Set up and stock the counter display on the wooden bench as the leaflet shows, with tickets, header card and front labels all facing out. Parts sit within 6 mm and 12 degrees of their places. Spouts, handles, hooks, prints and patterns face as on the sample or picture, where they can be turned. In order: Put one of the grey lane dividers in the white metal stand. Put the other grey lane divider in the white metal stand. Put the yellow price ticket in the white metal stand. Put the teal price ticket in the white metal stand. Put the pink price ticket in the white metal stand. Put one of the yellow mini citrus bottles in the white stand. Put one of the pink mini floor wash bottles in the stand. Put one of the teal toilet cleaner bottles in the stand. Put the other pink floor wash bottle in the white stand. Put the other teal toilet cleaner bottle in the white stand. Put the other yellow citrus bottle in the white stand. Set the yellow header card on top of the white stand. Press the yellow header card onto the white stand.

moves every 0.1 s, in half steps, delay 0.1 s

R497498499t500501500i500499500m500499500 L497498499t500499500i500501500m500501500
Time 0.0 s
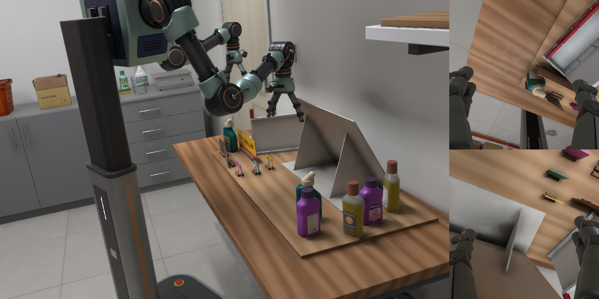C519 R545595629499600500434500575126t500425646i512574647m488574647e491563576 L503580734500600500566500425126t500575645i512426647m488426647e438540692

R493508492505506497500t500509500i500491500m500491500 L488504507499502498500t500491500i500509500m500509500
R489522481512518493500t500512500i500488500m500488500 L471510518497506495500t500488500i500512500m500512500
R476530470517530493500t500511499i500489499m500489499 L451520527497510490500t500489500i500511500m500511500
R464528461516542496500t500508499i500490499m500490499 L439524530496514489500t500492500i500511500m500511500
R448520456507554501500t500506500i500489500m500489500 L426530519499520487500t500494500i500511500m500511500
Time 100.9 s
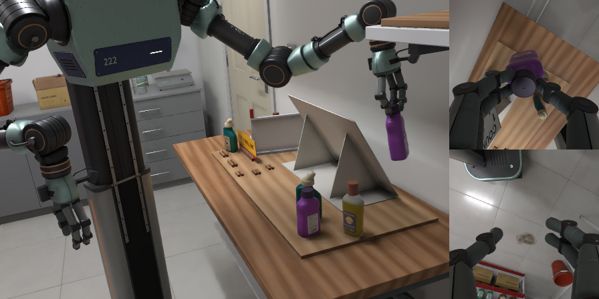C519 R404602454500600500570500428057t500463645i512536646m488536646e330545483 L600563513514598488431501427025t500522645i512480646m488480646e534539565

L497492499
hold
hold
hold
hold
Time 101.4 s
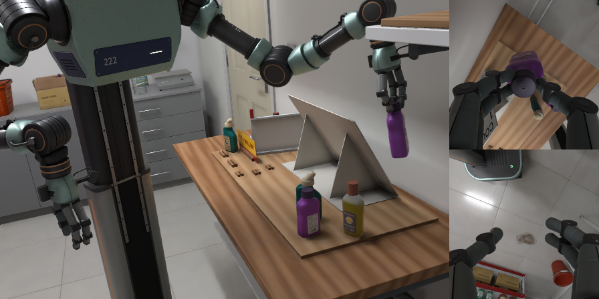C519 R404602454500600500570500428057t500463645i512536646m488536646e330545483 L600562513514598488432501426025t500522645i512480646m488480646e534539564

hold
hold
hold
B500500502
L497496504 B500501507
B500502516
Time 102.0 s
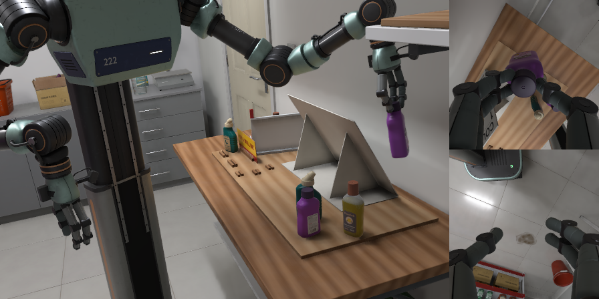C519 R405602454500600500570500429057t500463645i512536646m488536646e330545483 L600562514515598488433501426025t500522645i512480646m488480646e534539566

L497498504 B500503525
B499503533
B499504542
B499505549
B500506556
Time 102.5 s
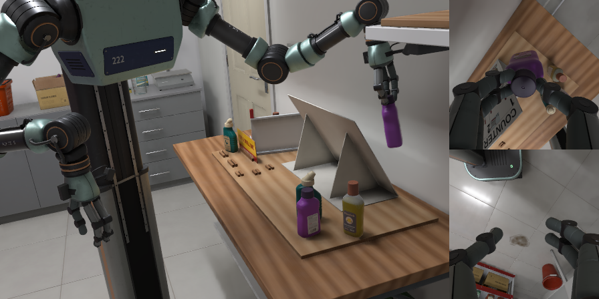C519 R419602455500600500579500439057t500463645i512536646m488536646e341545473 L604562540516598490443501418025t500522645i512480646m488480646e532539583

B499506561
B499507568
B499508573
B499508577
B499508581
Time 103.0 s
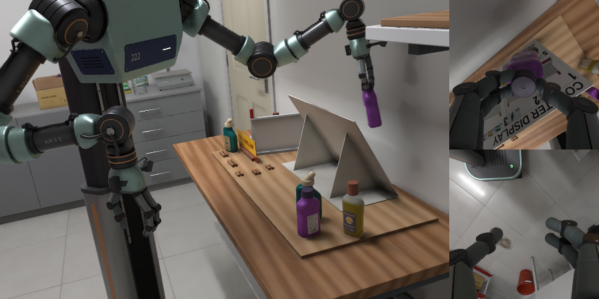C519 R444602461500600500592500460057t500463645i512536646m488536646e364545460 L602562590518598495466501406025t500522645i512480646m488480646e522539613

B498509584
B498509583
B498509584
B499508584
B499508585
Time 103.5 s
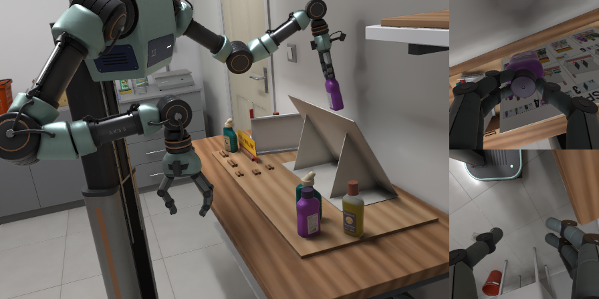C519 R472602478500600500600500490057t500463645i512536646m488536646e396545452 L583563649519598500496501400025t500522645i512480646m488480646e500539646

B499508581
B499508578
B499508575
B499507569
B499507564
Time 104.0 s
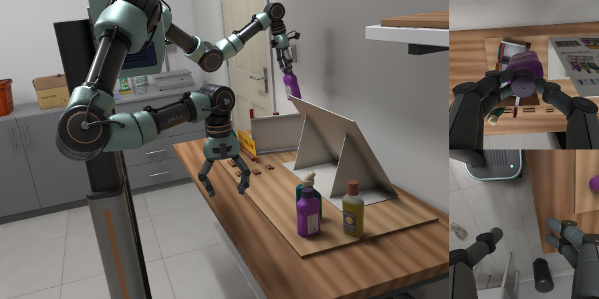C519 R492602500500600500598500519057t500463645i512536646m488536646e427545453 L550563695518598505524501403025t500522645i512480646m488480646e471539669

B499506560
B499506554
B499505546
B500504537
B500503530
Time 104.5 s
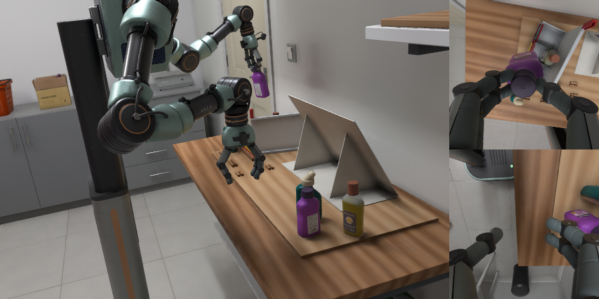C519 R501602517500600500593500537057t500463645i512536646m488536646e446545459 L522563720517598509542501409025t500522645i512480646m488480646e450539679

B500502522
B500501513
hold
hold
hold
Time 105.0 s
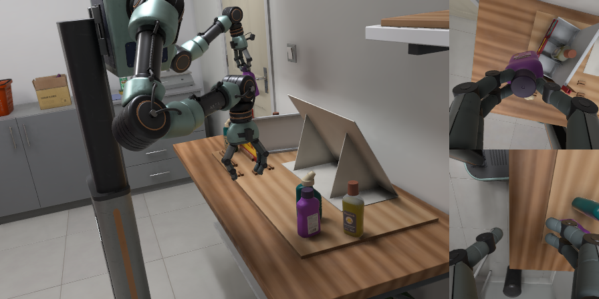C519 R503602521500600500591500541057t500463645i512536646m488536646e450545461 L515563724516598509546501411025t500522645i512480646m488480646e445539681

hold
hold
L501512486499486503500
L507532468497470504500
L514554451495454507500
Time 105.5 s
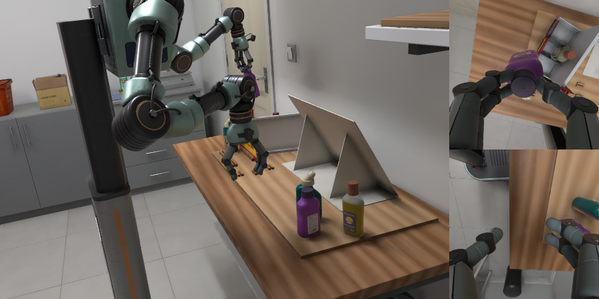C519 R503602521500600500591500541057t500463645i512536646m488536646e450545461 L516566721514599510555501416025t500522645i512480646m488480646e446541678

L519566439492442509500
L521574431490434510500
L520580429489432509500
L518572437490438506500
L514562447491446505500
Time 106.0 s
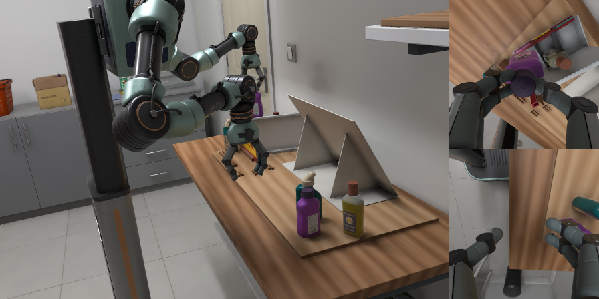C519 R503602520500600500591500541057t500463645i512536646m488536646e450545461 L522586704501600505591501459025t500522645i512480646m488480646e453547664

L510546460495460503500
L506536469496472500500
L502524478497486499500
L498520485
L498510492
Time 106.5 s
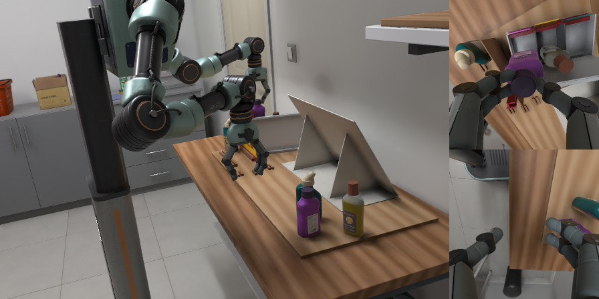C519 R503602520500600500591500541057t500463645i512536646m488536646e450545461 L523596697499600501598502480025t500522645i512480646m488480646e454549659

hold
hold
hold
hold
hold
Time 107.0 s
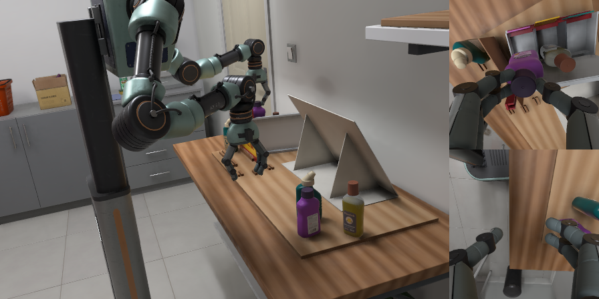C519 R503602520500600500591500541057t500463645i512536646m488536646e450545461 L523597696499600501598502480025t500522645i512480646m488480646e454549659

hold
L498494501
hold
hold
hold
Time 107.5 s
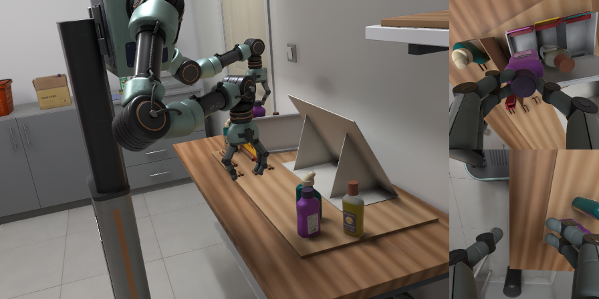C519 R503602520500600500591500541057t500463645i512536646m488536646e450545461 L524596697499600501598502480025t500522645i512480646m488480646e454549659

L495514496497498499500
L495534491496498500500
L495544491496500500500
L498546492
L499546494
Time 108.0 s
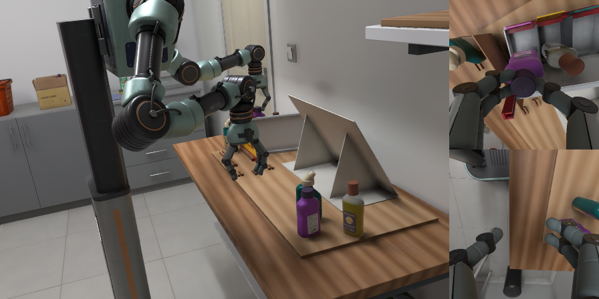C519 R503602520500600500591500541057t500463645i512536646m488536646e450545461 L523605695499600498598501480025t500522645i512480646m488480646e454550658

L498546497
L499538498
L497530499
L497520499
L497512499
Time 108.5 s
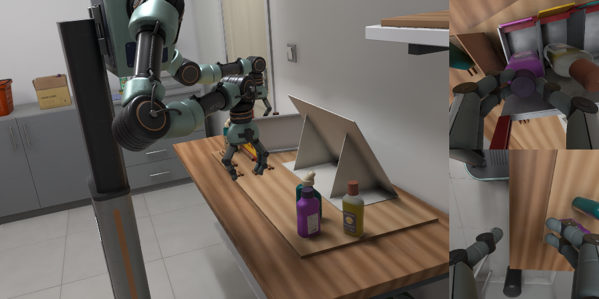C519 R503602520500600500591500541057t500463645i512536646m488536646e450545461 L523616695499600498598501480025t500522645i512480646m488480646e454550658

L499504498
L497500499
hold
hold
hold
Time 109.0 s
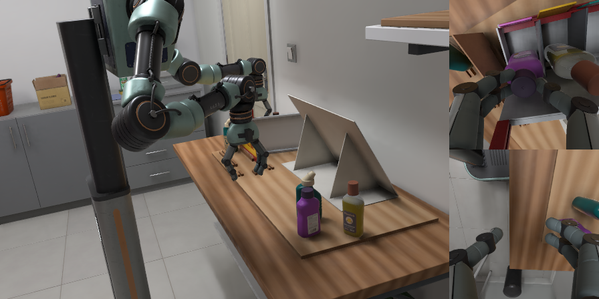C519 R503602520500600500591500541057t500463645i512536646m488536646e450545461 L523616695499600498598501480025t500522645i512481646m488480646e455550658

hold
hold
L497496499
hold
hold
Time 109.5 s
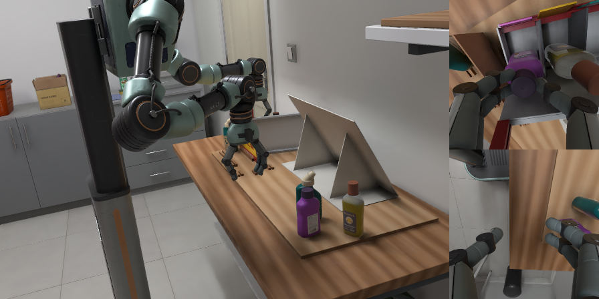C519 R503602520500600500591500540057t500463645i512536646m488536646e450545461 L523616695499600498598501480025t500522645i512481646m488480646e455550658

hold
L498498501t500486495i500511496
Lt500494498i500505498m500506498
Lt500501500i500499500m500499500
Lt500501500i500498500m500498500
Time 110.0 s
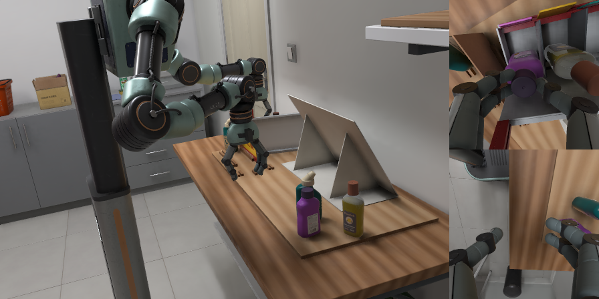C519 R503602520500600500591500541057t500463645i512536646m488536646e450545461 L523616695499600498598501480027t500523645i512480646m488480646e455550658

Lt500502500i500497500m500497500
Lt500503500i500496500m500496500
Lt500510500i500490500m500490500
Lt500510500i500489500m500489500
Lt500507500m500492500
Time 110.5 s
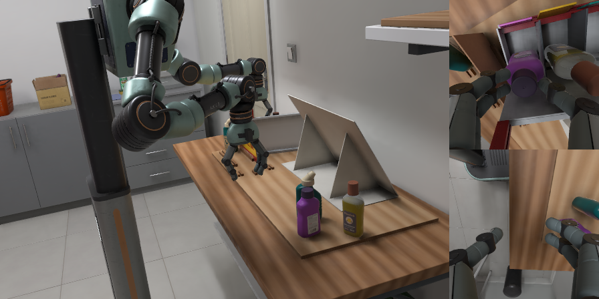C519 R503602520500600500591500541057t500463645i512536646m488536646e450545461 L523616695499600498598501480045t500532645i512470646m488470647e455550658

hold
hold
L497486499
L496468497
L493458499
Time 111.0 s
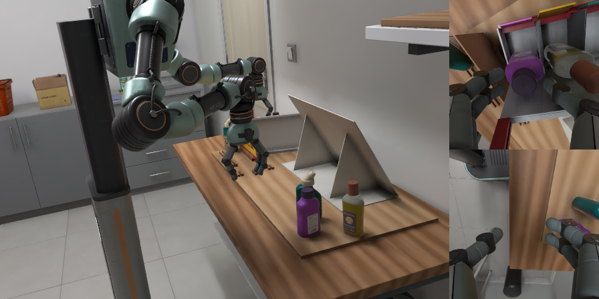C519 R503602520500600500591500541057t500463645i512536646m488536646e450545461 L523613695499600499598501480051t500535645i512466646m488467647e454550658

L488460502
L470468508501498502500
L447474516501496502500
L421478524501494502500
L402480530502492503500
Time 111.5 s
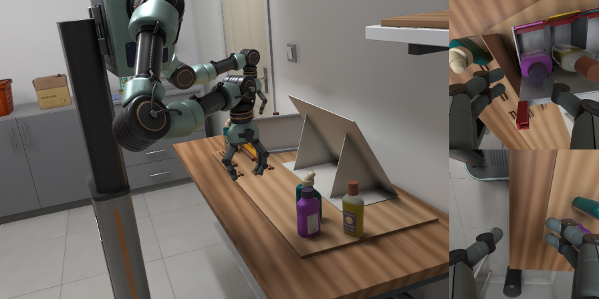C519 R503602520500600500591500541057t500463645i512536646m488536646e450545461 L513605698498600500598502483051t500535645i512466646m488467647e444555660

L395484529503494505500
L397486528503496505500
L412490522503498505500
L427492518503500505500
L445494513
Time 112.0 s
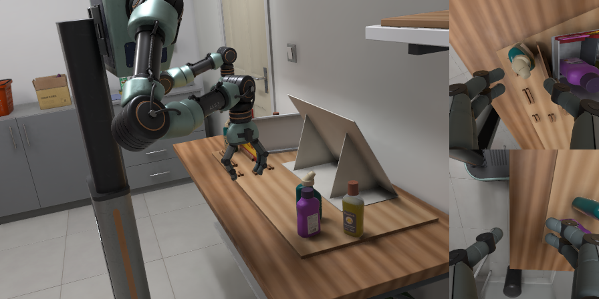C519 R503602520500600500591500541057t500463645i512536646m488536646e450545461 L489602705494600503599506486051t500535645i512466646m488467647e422557668

L464496509500502504500
L480498505
hold
hold
hold
hold
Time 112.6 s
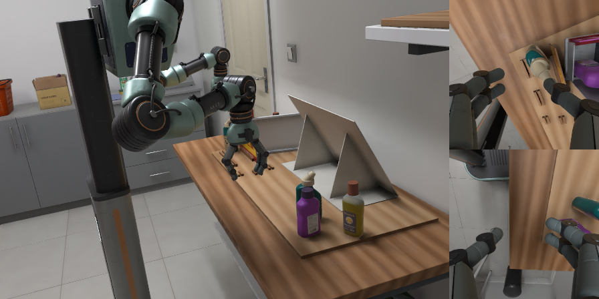C519 R503602520500600500591500541057t500463645i512536646m488536646e450545461 L484602706492600503599508485051t500535645i512466646m488467647e418557670

hold
L497500499
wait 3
B500501498
B499506489
B497514473
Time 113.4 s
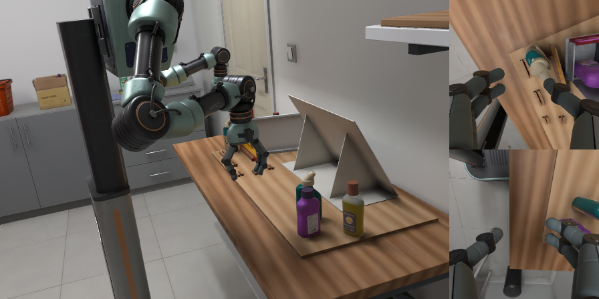C519 R503602520500600500592500540057t500463645i512536646m488536646e449545461 L484602706492600503598508485051t500535645i512466646m488467647e418557671

B495523456
B494530443
B494535435
B493537431
B493536432
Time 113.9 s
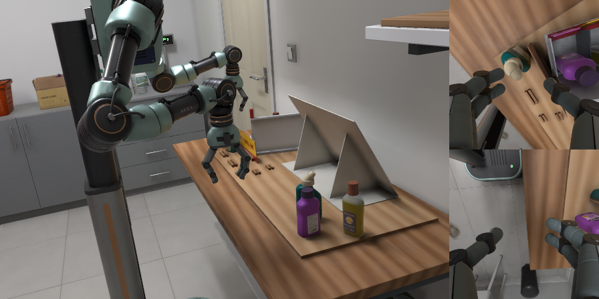C519 R485602518500600500597500522057t500463645i512536646m488536646e418545471 L501602703493600504594508466051t500535645i512466646m488467647e432557683

B494533438
B496528446
B497520461
L500498496 B498511477
hold
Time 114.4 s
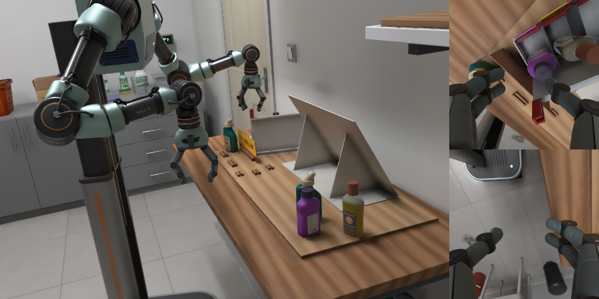C519 R467602519500600500600500503057t500463645i512536646m488536646e395545484 L519602699494600505586508449051t500535645i512466646m488467647e445557690

hold
hold
hold
hold
hold
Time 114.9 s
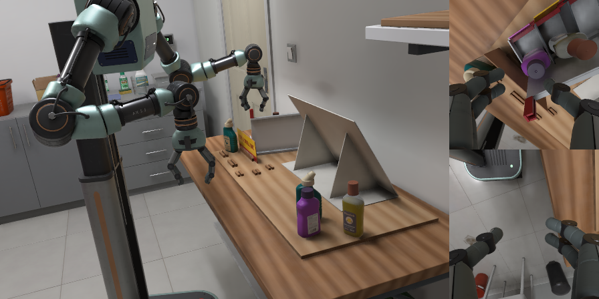C519 R467602518500600500600500503057t500463645i512536646m488536646e395545483 L520602697494600506585508449051t500535645i512466646m488467647e445557690

hold
hold
hold
L478496506501500502500
L455496514502500503500t500496500i500503500m500503500
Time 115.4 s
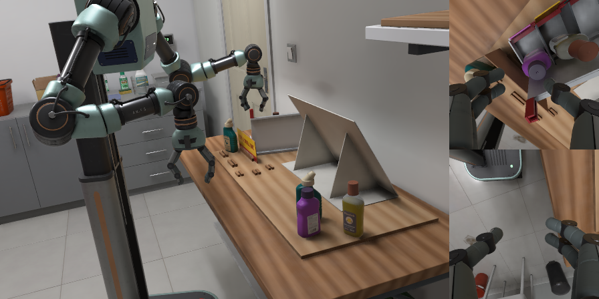C519 R467602519500600500600500503057t500463645i512536646m488536646e395545484 L519602697494600506585508449051t500535645i512466646m488467647e443557691

L429496521503502505500t500500501i500500501m500501500
L413496524503506505500t500500501i500501500
L405496523503510505500t500501500
L412498520501512506500
L429500512501510506500
